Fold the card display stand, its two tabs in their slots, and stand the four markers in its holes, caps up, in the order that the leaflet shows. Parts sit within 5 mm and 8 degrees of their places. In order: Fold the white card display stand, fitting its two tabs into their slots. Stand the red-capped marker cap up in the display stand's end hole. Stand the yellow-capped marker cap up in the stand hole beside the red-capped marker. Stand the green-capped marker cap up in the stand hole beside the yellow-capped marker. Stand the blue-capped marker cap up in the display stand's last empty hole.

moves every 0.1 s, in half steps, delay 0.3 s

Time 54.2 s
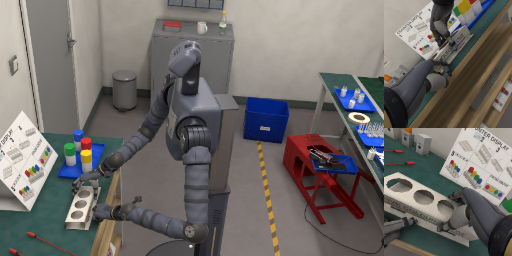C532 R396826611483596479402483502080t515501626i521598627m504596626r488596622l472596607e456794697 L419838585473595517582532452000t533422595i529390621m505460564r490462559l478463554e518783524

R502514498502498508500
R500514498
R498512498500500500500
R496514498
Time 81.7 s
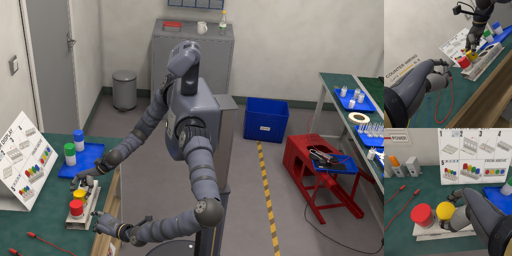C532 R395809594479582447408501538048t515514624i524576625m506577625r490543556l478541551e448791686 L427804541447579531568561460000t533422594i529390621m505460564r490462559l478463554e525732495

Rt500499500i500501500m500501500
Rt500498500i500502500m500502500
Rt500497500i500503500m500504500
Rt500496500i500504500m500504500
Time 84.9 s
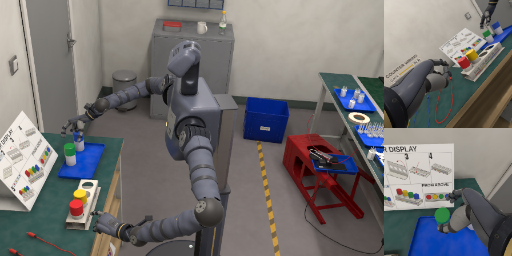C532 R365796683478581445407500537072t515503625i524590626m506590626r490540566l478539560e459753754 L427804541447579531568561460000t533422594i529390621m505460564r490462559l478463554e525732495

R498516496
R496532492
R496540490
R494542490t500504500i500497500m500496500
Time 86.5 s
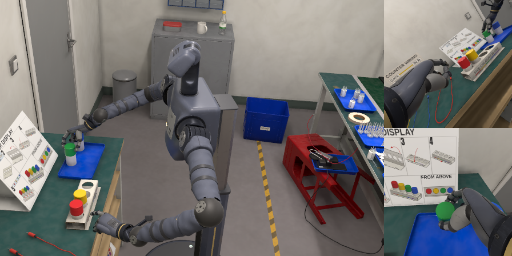C532 R363809679478581446407500537051t516512625i524578626m506577626r490540566l478539560e459763748 L427804541447579531568561460000t533422594i529390621m505460564r490462559l478463554e525732495

Rt501519498i499494499m500491499r500500497
Rt501519497i499492498m500491498r500500497l501500497
R500496500t501519497i499491498m500490497r500500497
R500478500m500489497r500500497l501500498
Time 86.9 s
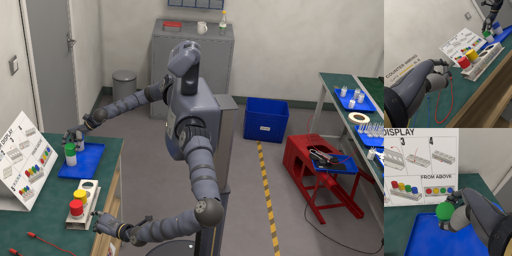C532 R363809679478581446407500537049t515512625i524576625m506576625r490540565l479539559e459763748 L427804541447579531568561460000t533422594i529390621m505460564r490462559l478463554e525732495

R500458498i499491499r500500497l500500498
R508438486r500500497l500500498e488474510
R517432468498500500500
R534454435496500500500r500501497l500501498
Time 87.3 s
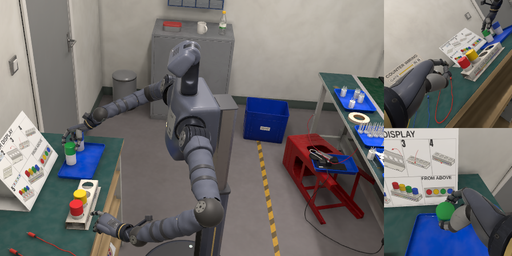C532 R363806679478581446407500537048t515513624i524576625m506576625r490540561l479539556e458762749 L427804541447579531568561460000t533422594i529390621m505460564r490462559l478463554e525732495

R549484407494500502500
R557500390492500502500
R557502390492500502500r500501499l500501498e494566440
R557502390494500504500e492564432
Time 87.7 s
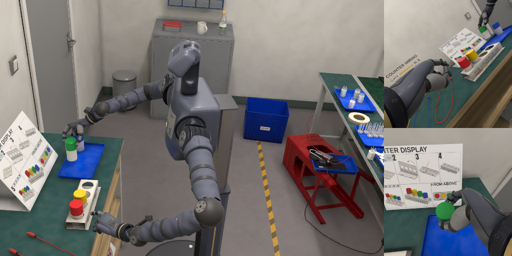C532 R368795669478580444407500537048t515513624i524576625m506576625r490540558l479540553e456760749 L427804541447579531568561460000t533422594i529390621m505460564r490462559l478463554e525732495

R555502390494500504500e496566424
R557502390492500502500r499501499e500564416
R557502390492500502500e504558414
R553502396492500502500e506550414
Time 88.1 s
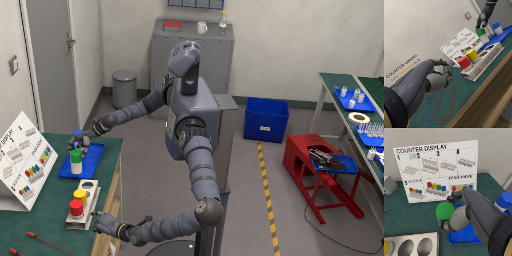C532 R381796645475576440407499538048t515513624i524576625m506576625r490541557l478541551e455775736 L427804541447579531568561460000t533422594i529390621m505460564r490462559l478463554e525732495

R547502409494498502500e508542420
R536502431496498502500e508530438
R527500451496500502500e507518456
R513500476
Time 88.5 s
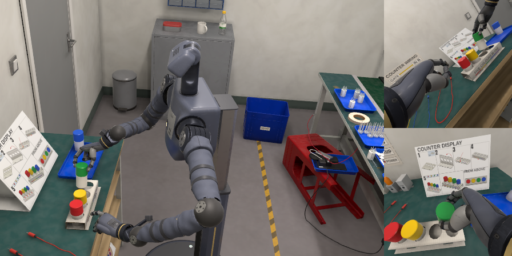C532 R392796623474572436407500538048t515513624i524576625m506576625r490542556l478541551e456787717 L427804541447579531568561460000t533422594i529390621m505460564r490462559l478463554e525732495

hold
hold
hold
hold
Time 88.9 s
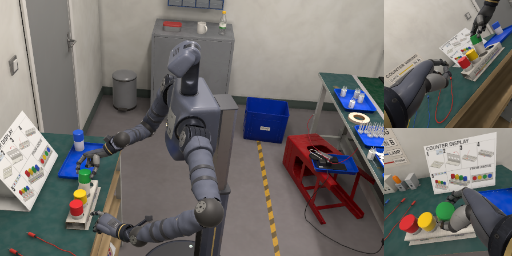C532 R397796614473571435407499538048t515513624i524576625m506576625r490542556l478541551e457792707 L427804541447579532568561460000t533422594i529390621m505460564r490462559l478463554e525732495

R500510500
R498520500
R500522504502500500500
R502520504
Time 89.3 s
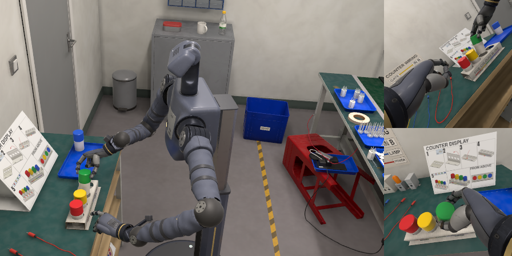C532 R397797614473571435407500538048t515513624i524576625m506576625r490542556l478541551e457792707 L427804541447579531568561460000t533422594i529390621m505460564r490462559l478463554e525732495

R496526492510500496500
R489532478520500491500
R489534476520500491500
R494532484516500494500e483498474
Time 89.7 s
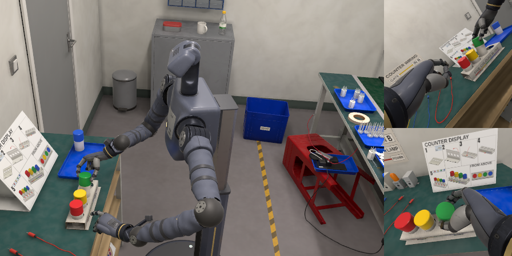C532 R397802614473572436407499538048t515513624i524576625m506576625r490542556l478541551e459792708 L427804541447579531568561460000t533422595i529390621m505460564r490462559l478463554e525732495

R498520494
hold
R502500502500500500500
hold
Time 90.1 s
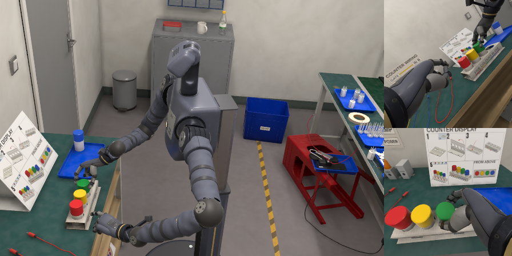C532 R395809610478581446407500538048t515513624i524576625m506576625r490542556l478541551e455793701 L427804541447579532568561460000t533422594i529390621m505460564r490462559l478463554e525732495

R500500500t501514498i500494499m499492498r500501500
Rt500505500i500498500m500497500
Rt500499500i500501500m500501500r500499500
Rt500498500i500502500m500502500r500499500
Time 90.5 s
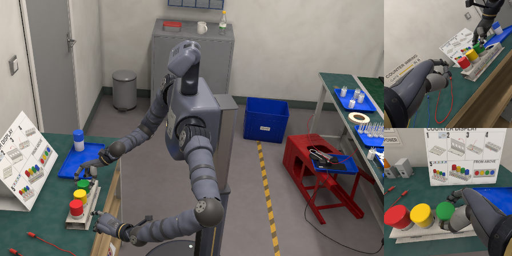C532 R395809610478581446407500538048t515513624i524576625m506576625r490542556l478541551e455793701 L427804541447579531568561460000t533422594i529390621m505460564r490462559l478463554e525732495

Rt500497500i500503500m500503500
Rt500496500i500504500m500504500
Rt500496500i500507500m500507500r500500503l500500503
Rt500499500m500506500r500499504l500499503
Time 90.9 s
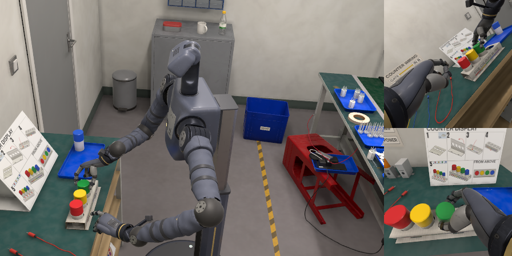C532 R395809610478581446407500538052t515510624i524578625m506578625r490542556l478541551e455793701 L427804541447579531568561460000t533422594i529390621m505460564r490462559l478463554e525732495

Rr500499507l501498506
Rl500499503
R500496500r500500504l500500503
R500478500t500501500r500500502l500500502
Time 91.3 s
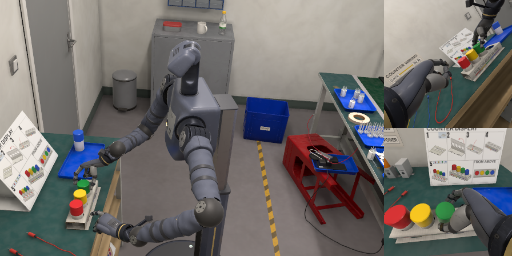C532 R395810610478581446407500538062t515507624i524584625m506584625r490541560l478541554e455793701 L427804541447579532568561460000t533422594i529390621m505460564r490462559l478463554e525732495

R498458504t500497500i500505500m500504500r500500502
R493446526500502500500t500496500m500505500l501500501
R488446556500504500500l501500501e483484534
R479466589500506500500t500498500m500502500e494478570
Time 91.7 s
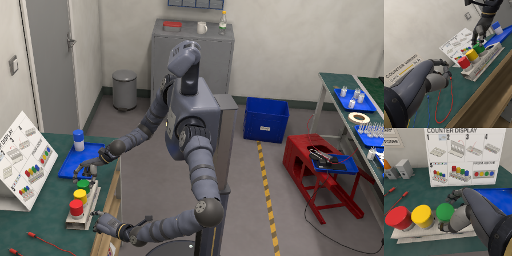C532 R395806611478581446407500538062t515508624i524585625m506585625r490540565l478540558e455792700 L427804541447579532568561460000t533422594i529390621m505460564r490462559l478463554e525732495

R471486613500508500500e511472594
R470498625500508498500e523466603
R472500625500508500500e527458605
R471498623500508500500e531450601
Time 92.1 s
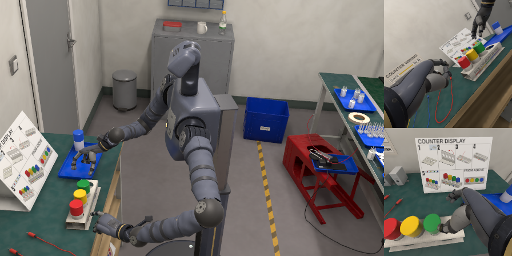C532 R391797625476581447409499541071t515504624i524590625m506590625r490540566l479540559e452789708 L427804541447579532568561460000t533422595i529390621m505460564r490462559l478463554e525732495

R471498623500510500500e533442597
R469498623500510500500e533434591
R469498623500510500500e532428585
R469498623500508500500e532420579
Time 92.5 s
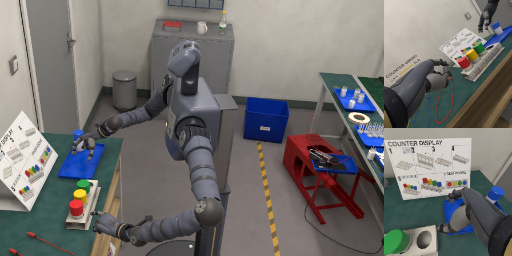C532 R385797652473581448411500546071t515504624i524590625m506590625r490540566l479540559e458781731 L427804541447579532568561460000t533422594i529390621m505460564r490462559l478463554e525732495

R471500623500508500500e532414571
R471498623500510500500e528410561
R469498621500510500500e521408551
R471498615500508500500
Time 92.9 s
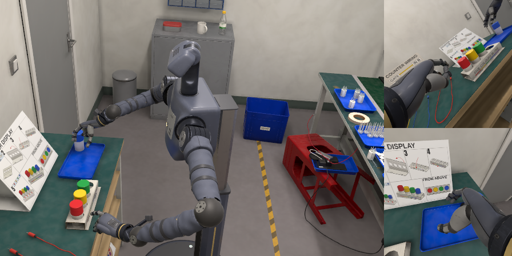C532 R378797678470581450415500552071t515504624i524590625m506590625r490540566l479540559e465765750 L427804541447579532568561460000t533422594i529390621m505460564r490462559l478463554e525732495

R475498605502508500500
R480498583502506500500
R486498556500504502500
R493500530
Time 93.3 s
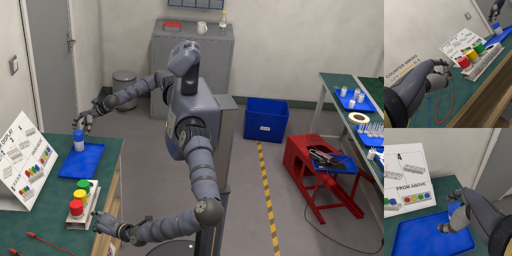C532 R372796704467581452418500557071t515504624i524590625m506590625r490540566l479540559e470745761 L427804541447579532568561460000t533422594i529390621m505460564r490462559l478463554e525732495

hold
hold
hold
R498516496
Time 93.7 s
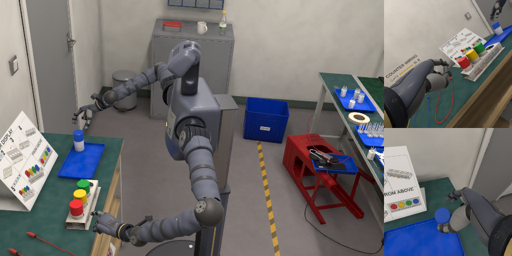C532 R369796714465581453420500559071t515504624i524590625m506590625r490540566l479540559e471735764 L427804541447579532568561460000t533422594i529390621m505460564r490462559l478463554e525732495

R494532494
R492540492
R492540492t500504500i500496500m500496500
R494540490t500505500i500495500m500495500
R494536490t500505500i500495500m500495500
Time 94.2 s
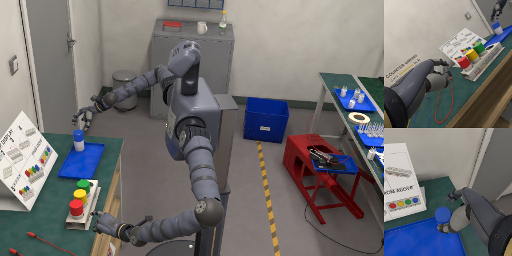C532 R368800714465581453420500559071t515504624i524590625m506590625r490540566l479540559e471740763 L427804541447579531568561460000t533422595i529390621m505460564r490462559l478463554e525732495

R496522494t500505500i500495500m500495500
Rt500504500i500495500m500495500
Rt500504500i500495500m500495500
Rt500504500i500495500m500495500
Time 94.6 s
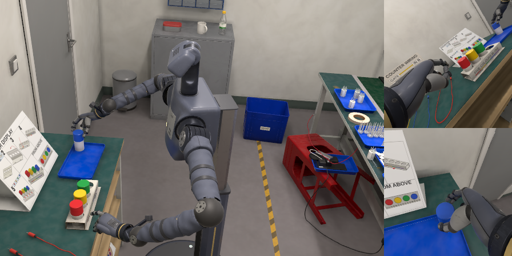C532 R367808712465581453420500559062t515508624i524585625m506585625r490540566l479540559e471751759 L427804541447579531568561460000t533422594i529390621m505460564r490462559l478463554e525732495

Rt500504500i500495500m500495500
Rt500499500i500495500m500498500
Rt500504500i499499500
Rt500512499i499497500m500496499r500500498l500500498
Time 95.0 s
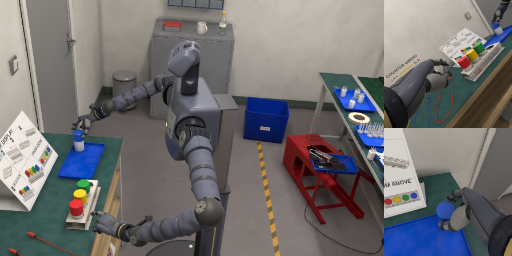C532 R367809712465581453420500559052t515513624i524579626m506579625r490540566l479540559e471752759 L427804541447579531568561460000t533422594i529390621m505460564r490462559l478463554e525732495

Rt501519498i499494499m500493498r500500497
Ri499492499m500492498r500500497l501500497
Rt501518497i499489498m500490497r500500497
Rr500500497l501501498
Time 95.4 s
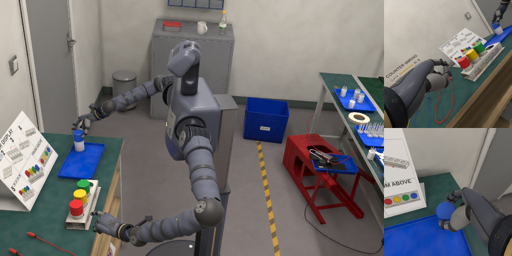C532 R367809712465581453420500560049t515514625i524578626m506578626r490540565l479540558e471752759 L427804541447579531568561460000t533422595i529390621m505460564r490462559l478463554e525732495

Rr500500497l500500498
Ri500491499m500491498r500500497l500500498
R502498500
Rt501519497r500501497l500501498
R500498502
hold
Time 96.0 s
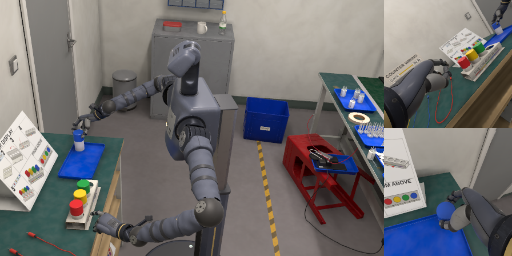C532 R367809712465581453420500560048t515514624i524577625m506577625r490540560l479540554e471752759 L427804541447579531568561460000t533422594i529390621m505460564r490462559l478463554e525732495

R500498500r500501499l500501499
hold
R500488500
R500468500r499501499e492470510
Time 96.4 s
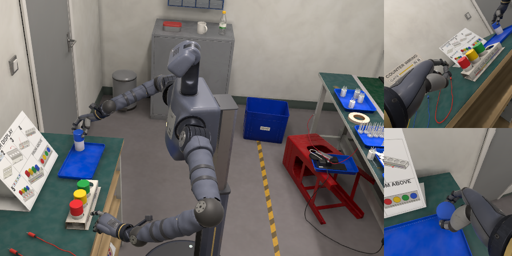C532 R367809712465581453420500560048t515515624i524577626m507578625r490541557l478541552e471751759 L427804541447579531568561460000t533422594i529390621m505460564r490462559l478463554e525732495

R504448492e490454516
R509432478500498500500
R521442449498496500500
R532470415496492502500
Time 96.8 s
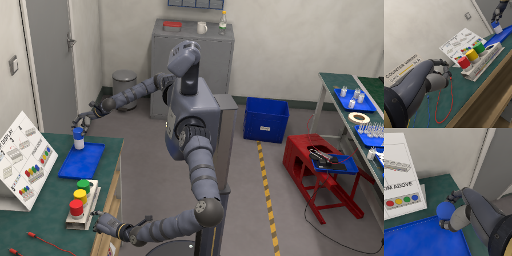C532 R367804712465581453420500560048t515515624i524577626m507578625r490542556l478542551e471749760 L427804541447579531568561460000t533422595i529390621m505460564r490462559l478463554e525732495

R541494393494490502500
R543500385494490502500e497574468
R541502385494490504500e493576460
R541502385494488504500t503519497
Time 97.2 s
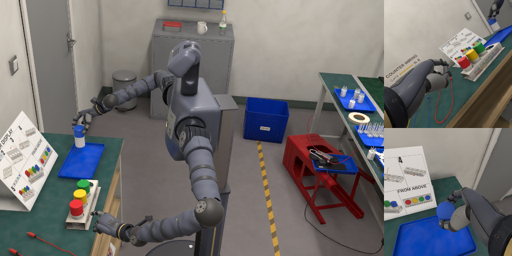C532 R372795698466580450417500556048t515515624i524577626m507578625r489542556l478542551e470745761 L427804541447579531568561460000t533422595i529390621m505460564r490462559l478463554e525732495

R543502385494488502500
R545500385494488502500
R545502387494490504500e488572432
R543502387492490504500e488568428
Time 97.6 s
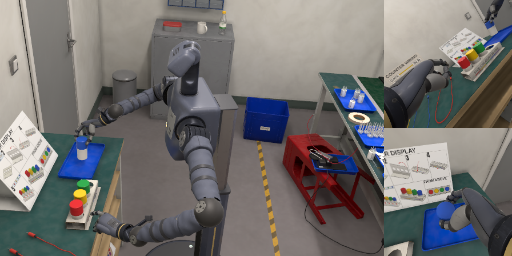C532 R381795673468577444413500550048t516515624i524577626m507577625r489542556l478542551e468762752 L427804541447579531568561460000t533422594i529390621m505460564r490462559l478463554e525732495

R541502391492488502500e490562424
R537502397494490502500e492554424
R532500413496492502500e494540434
R524502437496494502500e497528450
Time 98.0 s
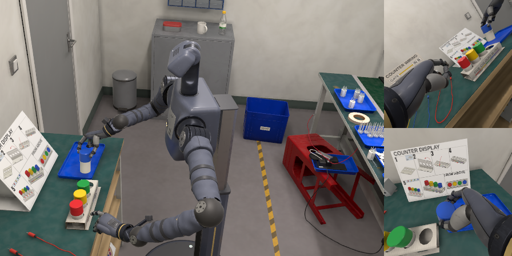C532 R391796648471573438410500543048t516515624i524577626m507577625r489542556l478542551e466779738 L427804541447579531568561460000t533422594i529390621m505460564r490462559l478463554e525732495

R515502464e499516472
R508500486498498500500e500506488
R502498498
hold
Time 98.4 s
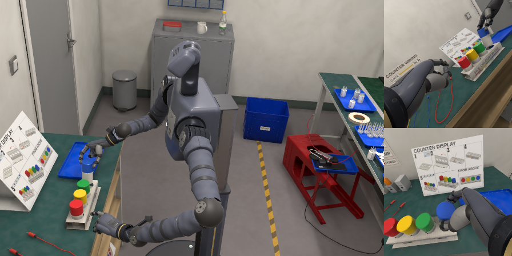C532 R397796631473571435408500538048t516515624i524577626m507577625r489542556l478542551e465788724 L427805541447579532568561460000t533422594i529390621m505460564r490462559l478463554e525732495

hold
R498510500
R498522500
R500524504
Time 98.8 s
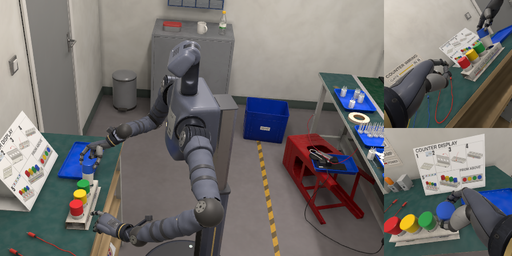C532 R397796630474571434407500538048t516515624i524577626m507577625r489542556l478542551e465789722 L427804541447579531568561460000t533422594i529390621m505460564r490462559l478463554e525732495

R500522504502500500500
R496526494510500498500
R491532478518500493500
R489534478520500491500
